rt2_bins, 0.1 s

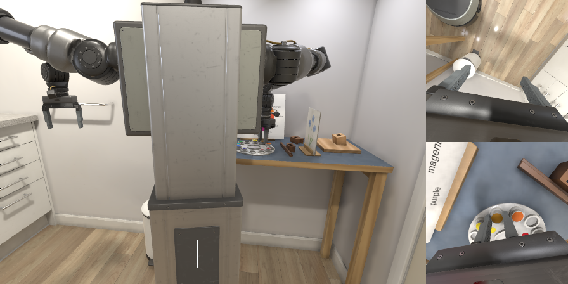R 488 -360 850, 0 0 -100, -81 -58 0, 25. L 342 533 974, 0 0 -100, 0 100 0, 110. Base. Camera -603 3 1170, 95 -9 -28, -9 -100 0

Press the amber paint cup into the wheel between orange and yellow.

0 128 128 127 128 128 128 223 128 128 128 128 128 128 0 128 128 128
